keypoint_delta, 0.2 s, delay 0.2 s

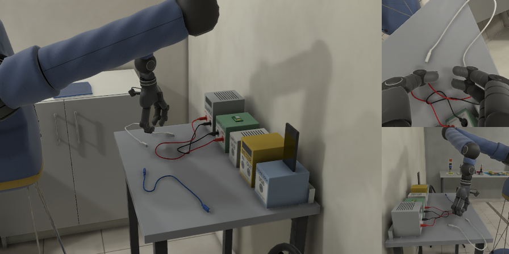R -136 714 1591, 9 99 10, 41 -13 90, 26, tips 0 -25 158, 15 24 160, -15 24 160. Camera 778, 0 41 91, 100 0 0

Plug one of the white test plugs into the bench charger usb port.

R460523489467497480493508476i500500500m500500500
